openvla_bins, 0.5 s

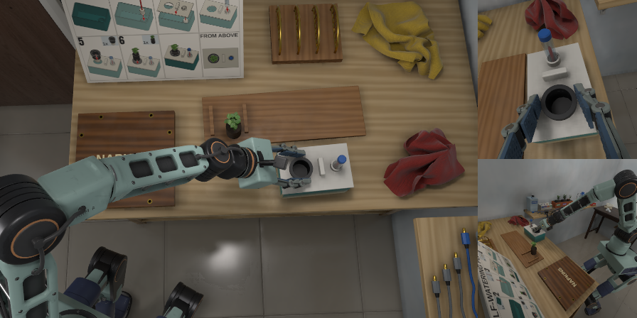R 140 20 1031, 70 6 71, 16 96 -24, 55. Base. Camera 1105, 0 -25 -97

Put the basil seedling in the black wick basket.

127 128 127 128 128 128 130 128 128 128
